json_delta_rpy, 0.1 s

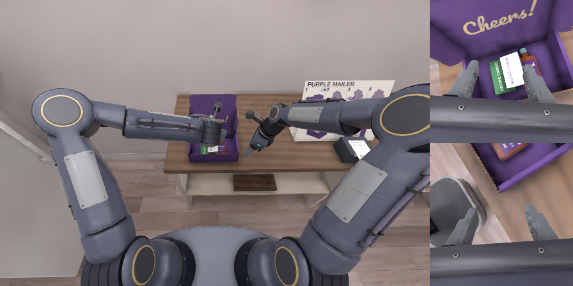R 474 -144 929, 11 34 -93, 90 -43 -5, 64. L 521 16 986, 68 1 -73, -27 -93 -26, 60. Base. Head 0 52. Camera 48 -1 1511, 61 0 -79, 0 -100 0

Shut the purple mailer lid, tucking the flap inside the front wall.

{"right": {"position": {"x": 4.1, "y": 0.9, "z": -1.1}, "rotation": {"roll": 0.4, "pitch": -0.2, "yaw": 2.0}}, "left": {"position": {"x": 2.2, "y": -0.7, "z": 4.7}, "rotation": {"roll": 1.5, "pitch": -0.8, "yaw": -1.2}, "grip": 0.53}}
